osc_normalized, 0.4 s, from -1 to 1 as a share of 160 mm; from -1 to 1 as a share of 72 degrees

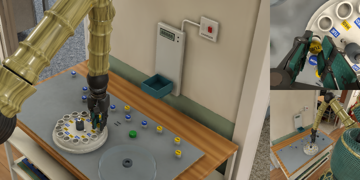R 606 -153 104, 0 0 -100, -31 95 0, 21. Base. Camera -396 -1066 1243, 66 48 -58, 60 -80 2

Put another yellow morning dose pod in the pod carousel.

[0.005, 0.003, -0.099, 0.000, 0.000, 0.000, 0.71, 0.000, 0.000, 0.000]
